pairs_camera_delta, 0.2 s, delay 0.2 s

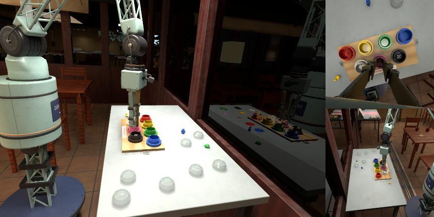R -137 58 858, -7 95 31, -20 29 -94, 26. Base. Camera 385, 7 -95 -31

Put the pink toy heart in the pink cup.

position x=+0 y=+1 z=+0 grip=+18 | base forward=+0 left=+0 turn_left=+0.0
